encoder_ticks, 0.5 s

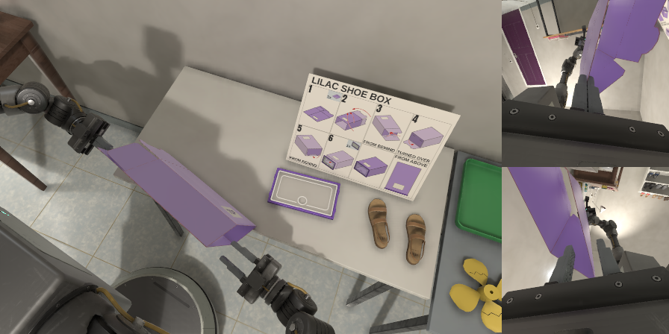R joints 3 63 -45 103 -19 50 5, 338 -241 917, 15 99 1, -91 14 -38, 36. L joints 29 56 -55 101 -41 44 7, 391 182 954, -11 -99 -11, 91 -14 38, 0. Torso joints 803. Base. Camera 182 -410 1798, 39 25 -88, 53 -85 -1
2078,2761,1533,3216,1833,2618,2109,36,2383,2681,1427,3198,1583,2554,2129,0,803,0,0,2048

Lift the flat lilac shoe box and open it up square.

2085,2732,1530,3239,1833,2567,2112,36,2383,2681,1428,3197,1584,2555,2129,0,803,0,0,2048
